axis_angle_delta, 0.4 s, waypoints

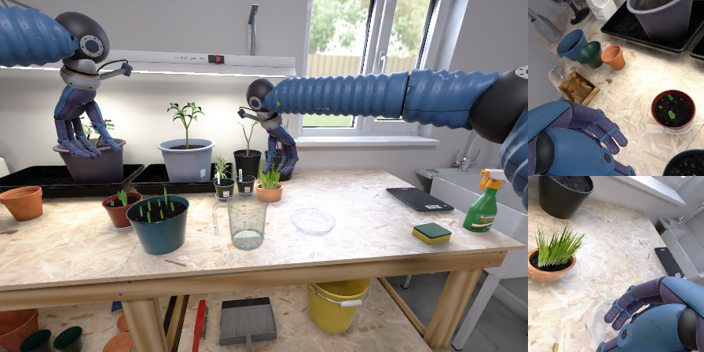R 837 -134 207, -6 15 -99, 48 -86 -16, 50, tips 15 9 144, 23 73 142, 6 74 142, -11 75 137. L 746 305 301, 4 -28 -96, -22 -94 27, 50, tips 15 -9 144, 23 -74 142, 6 -74 142, -10 -74 137. Camera 164 -11 444, 93 -13 -35, -13 -99 2

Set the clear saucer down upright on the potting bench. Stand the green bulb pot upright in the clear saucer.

right position: -1.3 14.8 1.1; rotation: 0.81 0.58 -0.11 9.8; gripper: 5.0; index: 0.0 -0.1 0.0; middle: 0.0 0.0 0.0; ring: 0.0 0.0 0.0
left position: -2.2 0.2 -7.0; rotation: -0.19 0.14 0.97 25.9; thumb: 0.0 0.1 0.0; index: 0.0 0.0 0.0; middle: 0.0 0.0 0.0; ring: 0.0 0.0 0.0
